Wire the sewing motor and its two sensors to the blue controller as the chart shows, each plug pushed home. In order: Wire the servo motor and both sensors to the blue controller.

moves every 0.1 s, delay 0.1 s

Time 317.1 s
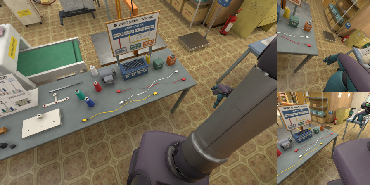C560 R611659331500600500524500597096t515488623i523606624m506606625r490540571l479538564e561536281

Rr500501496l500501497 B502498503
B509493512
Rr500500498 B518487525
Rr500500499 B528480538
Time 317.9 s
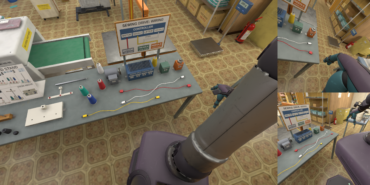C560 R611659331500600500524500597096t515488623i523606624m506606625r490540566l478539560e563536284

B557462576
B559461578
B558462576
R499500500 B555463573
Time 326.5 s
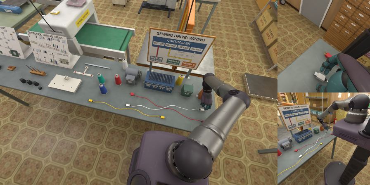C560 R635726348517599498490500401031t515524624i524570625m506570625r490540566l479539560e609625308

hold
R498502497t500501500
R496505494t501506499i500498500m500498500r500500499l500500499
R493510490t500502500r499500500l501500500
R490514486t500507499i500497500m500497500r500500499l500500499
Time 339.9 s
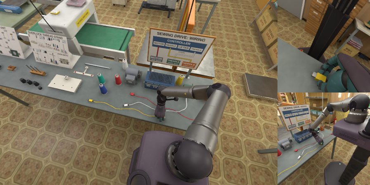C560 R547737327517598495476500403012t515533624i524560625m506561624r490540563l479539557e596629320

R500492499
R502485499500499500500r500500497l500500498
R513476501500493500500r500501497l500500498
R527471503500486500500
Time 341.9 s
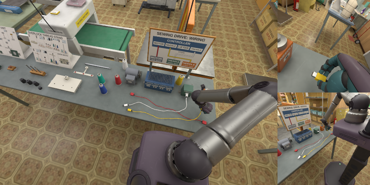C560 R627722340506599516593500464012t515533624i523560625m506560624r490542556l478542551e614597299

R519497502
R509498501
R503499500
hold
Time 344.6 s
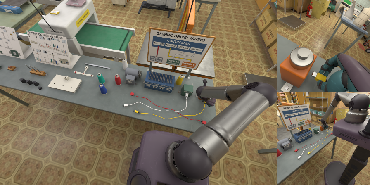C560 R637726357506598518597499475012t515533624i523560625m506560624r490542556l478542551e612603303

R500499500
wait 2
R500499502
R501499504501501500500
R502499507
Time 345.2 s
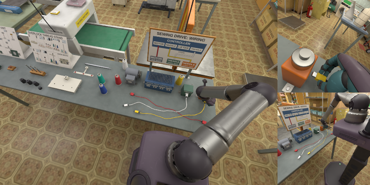C560 R637726358506598519597499475012t515533624i523560625m506560624r490542556l478542551e612603303

R502500507
R501500507
R500500507
R499499507
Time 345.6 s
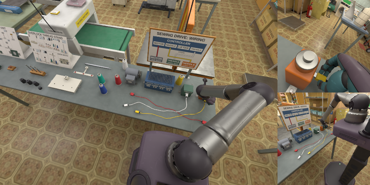C560 R638726360506598519597499474012t515533624i523560625m506560624r490542556l478542551e612605304

R499499508
R499499510
R499499510
R499498511
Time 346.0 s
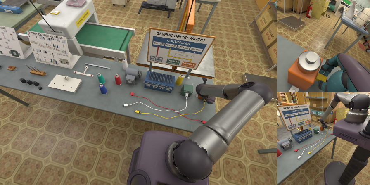C560 R638726362506598519597499474012t514533624i523560625m506560624r490542556l478542551e611605305

R498498512
R498499512
hold
R498499503
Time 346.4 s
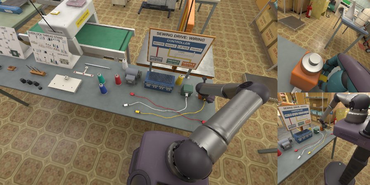C560 R639726364506598518596499474012t512533623i523560625m506561625r490542556l478542551e611606306

R499499500e503500496
R499499498
R500499497
R500499497
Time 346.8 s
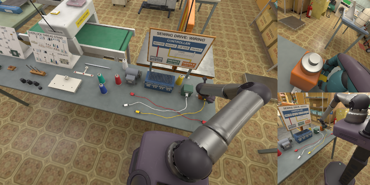C560 R639726363506598519597499474012t513533624i523560625m506561625r490542556l478542551e612606305

hold
hold
Rt506524490r499501499l500500499
hold
R500499498
R500499497
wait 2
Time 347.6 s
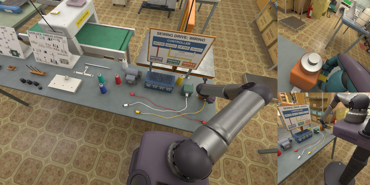C560 R639726362506598519597499475012t515533624i523560625m506560624r489543556l478542551e612605304

Rt504519494i499489496m500492497
Rt501506498i500496499m500497499
Rt500499500i500501500m500501500
Rt500497500i499503500m499503500
Rt500497500i499505500m500505500
Rm500503500
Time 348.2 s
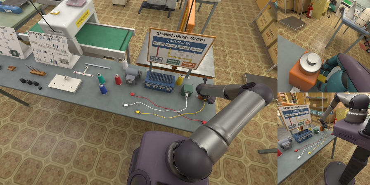C560 R639726362506598519597499475018t515529624i523562626m506562625r489543556l478542551e612605304

Ri500502500
hold
R499498499t500499500i500502500m500501500r500499502l500499501
R499492497t500498500m500502500r500498504l501498504
R496485495500499501500t500497501i500503500m500504501l501497504
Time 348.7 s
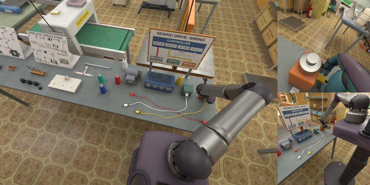C560 R639726362506598519597499474023t515528624i523566626m506565625r490542557l478541551e612605304

R487475491500496501500r500499506l501499505
R473471488500491501500m500502500
R452477488500484500500i501501500r500500504l501500502
R435489490500478500500t500498500i501502500m500502500l500500502e491478503
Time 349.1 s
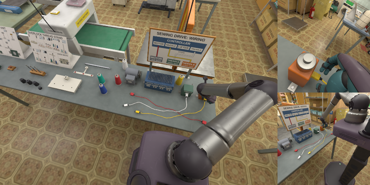C560 R632718359504598520598500482029t515525625i523569626m506569625r490541564l478539557e612595301

R423500493500474500500r500500502e489490510
R419504494500472500500i500501500m500501500l500500502e489497513
R418505494500471500500e487501516
R418505494499471500500r500500501e485504519
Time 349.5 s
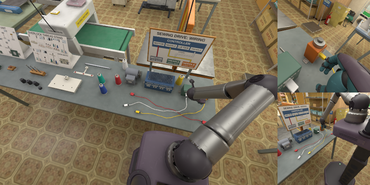C560 R610718357499598520600499509032t515523625i524570626m506570625r490541565l478539559e609593304

R418505494499471500500e483507521
R418505494500472500500e482509523
R418505494500472500500e479511525
R419505494500472501500e476512526
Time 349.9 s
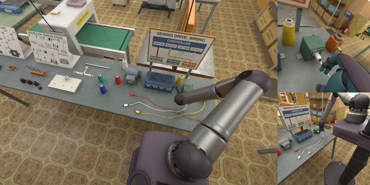C560 R580720355492598517590499544032t515523625i524570626m506570625r490541566l478539559e602595313

R419505494500472500500e472513528
R419505493500471500500e469515528
R419505494500471500500e465515528
R418505494500471500500e461515528
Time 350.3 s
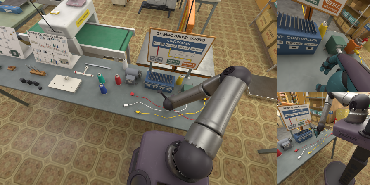C560 R557722354488598514574499567032t515523625i524570626m506570625r490541566l478539559e595599320

R418505494500472500500e459515527
R418505494500472500500e458514525
R419505494500472500500
R419504494500471500500
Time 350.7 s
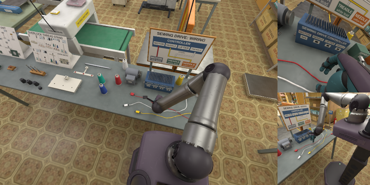C560 R530723352485598509549499587032t515523625i524570626m506570625r490541566l478539559e582604329

R419504494500471500500
R419504494500472500500e450507516
R419505494500472500500e451508513
R420504494500472500500e450509509
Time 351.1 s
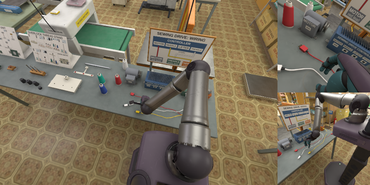C560 R503725351483598504519500598032t515523625i524570626m506570625r490541566l478539559e566607335

R425504494500474500500e454505507
R434503495500477500500
R449501496500482501500
R464501497500487501500
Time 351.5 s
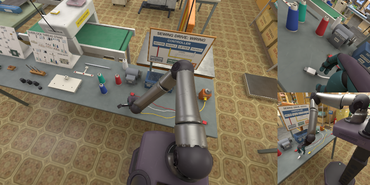C560 R479727349483599498490500600032t515523625i524570626m506570625r490541566l478539559e550609338

R480500497
hold
hold
hold
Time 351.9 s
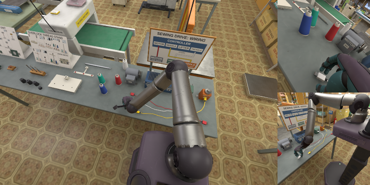C560 R472727349483598497482500598032t515523625i524570626m506570625r490541566l478539559e544609338

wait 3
R501500500
hold
hold
R501499500
hold
hold
R502501501t501505499i500498500m500499500
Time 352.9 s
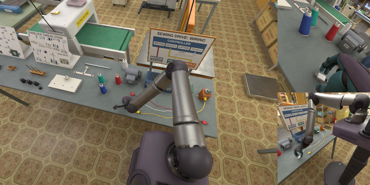C560 R472727349483598497482500598032t515523625i524570626m506570625r490541566l478539559e544609338

R503504504t501509498i499495499m500497499r500500498l501500499
R505509509t500504499i500498499m500499499r500499500l501500500
R506513512t500506499i500497499m500497499r500500498l501500499
R506518513t500496501i500501501m500500501r500500501l500500501
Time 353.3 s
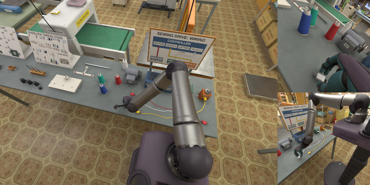C560 R473730352483598497482500598022t515530623i524567625m506568624r490540565l479539559e544611338

R505520510t500496501i500501501
R504518506
R503514502t500504500i500494500m500495500
R501508500
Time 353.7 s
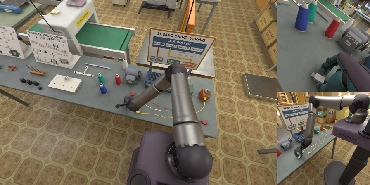C560 R474735354483598497482500598026t515527624i524567626m506568625r490540566l479539560e545615338

Ri500494500m500495500
Rt500503500i500494500m500495500
Rt500498500i500498500m500495500
Rm500495500
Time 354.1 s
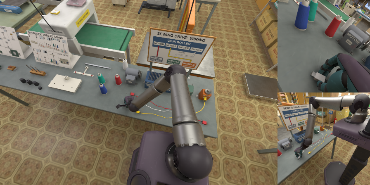C560 R474737355483598497482500598016t515530624i524560626m506561626r490540566l479539560e544617338

Rt501510497i499494498m500497498r500500499l500500499
Rt502522493i498489496m499494496r500500497l501500497
R501498498t503529490i498486495m499491495
R501492499t503526490m499490495r500500497l501501497
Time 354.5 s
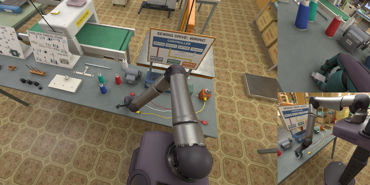C560 R474737354483598497482500598012t515532624i524559626m506560625r490540564l479539557e544617338

R503484499500501500500i497486494m500489495r500500497l501500497
R512475500501508500500i497485494l501500498e509483499
R523471501500515500500r500500497l500500498e517479499
R537476501500524500500e520487498
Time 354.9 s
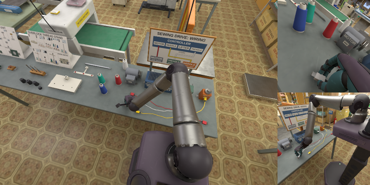C560 R477730355482598498488500599012t515532624i524559626m507560625r490540561l479539555e547611338

R546484502500530500500r500501497l500500498e521493498
R551492502500534500500e522501498
R552494502500536500500r500501498l500501498e522503498
R553495501500536499500e522503498
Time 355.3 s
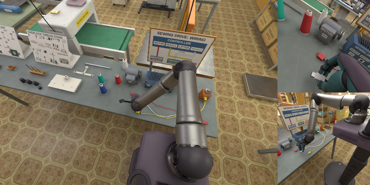C560 R493726356483598504524500597012t515532624i524559626m507560625r490541558l479540552e555610338

R553496501500536499500e523506497
R553496501500536499500r500501499l500501499e523505496
R553496502500536500500
R553496502500536500500
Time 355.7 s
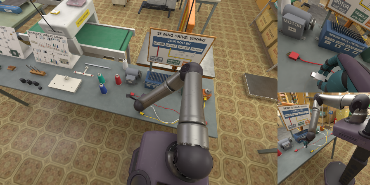C560 R510724357486598511560500580012t515532624i524559626m507560625r490542556l478541551e562611336

R552495503500535500500
R552495503500535500500
R552495503500536499500e528504492
R552495502500536499500e529505491
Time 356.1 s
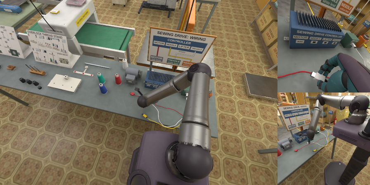C560 R525723358490598515584500554012t515532624i524559626m507560625r490542556l478541551e568610335

R552496502500536499500e530504490
R553496502500536500500
R552496503500535500500
R550496503500534500500
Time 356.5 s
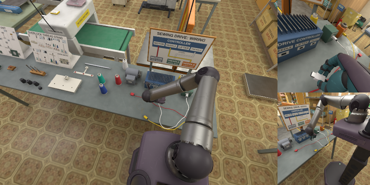C560 R544723359498598517599500511012t515532624i524559626m507560625r490542556l478541551e580613330

R546496502500531500500
R537496502500525500500
R527497501500518500500
R516498500500511500500
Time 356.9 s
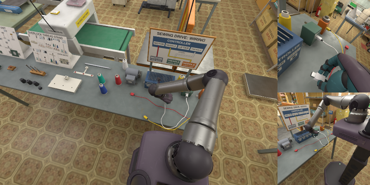C560 R556722360503598517598500482012t515532624i524559626m507560625r490542556l478541551e586613328

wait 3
R500499499
hold
R501500503
R503501510
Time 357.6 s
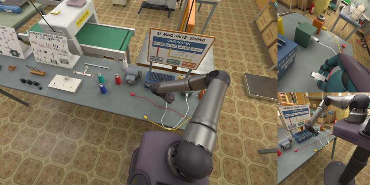C560 R559722360504598517597500476012t515532624i524559626m507560625r490542556l478541551e588613327

R505503519500501500500t504525490r499501499
R507505526500502499500
R508507529500503499500e492513505
R508510529500503499500
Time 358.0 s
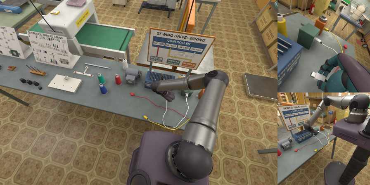C560 R560722365505598517597500475012t516532624i524559626m507560625r490543556l478541551e586614327

R506509524500503500500
R505507518501502500500
R503504510501502500500
R502502504
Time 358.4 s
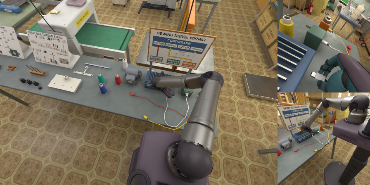C560 R562725374506599516596499472012t516532624i524559626m507560625r489543556l478541551e584618329

hold
hold
hold
R501499502501499500500
R502499505
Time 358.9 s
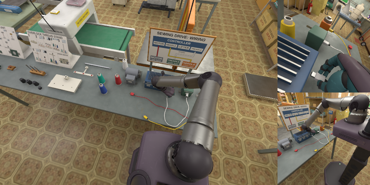C560 R563726375506598517596499471012t516532624i524559626m507560625r489543556l478541551e583619329

R502499507
R502499507501499500500
R502499507
R502499507
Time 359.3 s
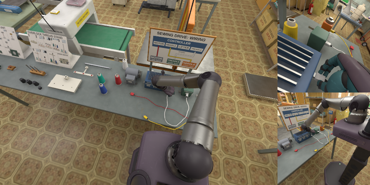C560 R563726378506598518596499472012t516532624i524559626m507560625r489543556l478541551e583619329

R501499507
R501499508
R501499509
R501499509
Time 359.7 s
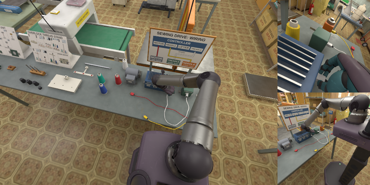C560 R564726380506598517596499472012t515533624i524559626m507560625r489543556l478541551e582619330

R501499510t506525490
R501499511
R501499511
Rt503525491i497486495
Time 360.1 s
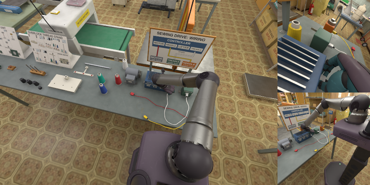C560 R564726382506598517596499472012t514533624i524559626m507560625r489543556l478541551e581620331

R500499504
R500499501
R500500498
R501500497
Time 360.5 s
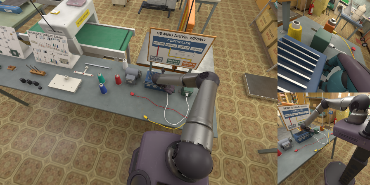C560 R564726382506598518596499472012t513533624i523560626m507561625r489543556l478541551e581620330

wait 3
Rt503519493i499489496m499491496
Rt501507498i500496499m500497499
Rt500499500i500501500m500501500
Rt500497500i499503500m500503500
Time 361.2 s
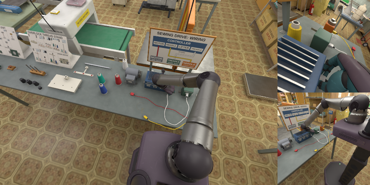C560 R564726381506598518596499472013t514532624i524560626m507561625r489543556l478541551e582619330

Rt500496500i500505500m500505500
Rt500496500i500507500m500506500r500498504l500499504
R500499498t501497500i500504499m500503500r500499504l500499503
Rt501499500r500498507l501498506
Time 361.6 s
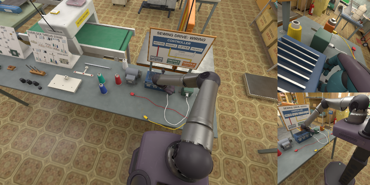C560 R564726381506598518596499472024t514527624i523566626m507567625r490541558l478541553e582619330

R500498498l501500503
R500492497500500501500i501500500r500500503l500500503
R498485493500499501500t500498500i501502500m499502500r500500502l500500502
R490476483500495501500r500500502
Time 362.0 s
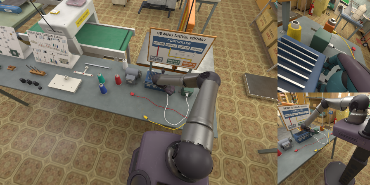C560 R564725381506598518596499472025t515527624i523567625m507567625r490540563l478540557e582619329

R480474471500489500500m500502500e509476495
R466483458500479500500r500500501l501500501e505480497
R454497449499471500500t500498500i500502500m500502500
R447508443499465500500
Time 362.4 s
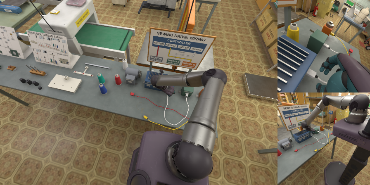C560 R557718371503598519599500486029t515525624i524569625m506569625r490540565l478539559e584611328

R443513441499463500500m500501500
R443513440500462500500e474506512
R442513440499462501500e468512513
R442513440499462501500e462516514
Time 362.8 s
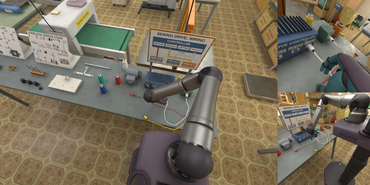C560 R540722355497598518597499522032t515523624i524570625m506571625r490540566l479540559e579612331

R444513441499463500500e455518515
R447513445500465500500e453520513
R453512450500469500500e454522510
R463508461500476500500
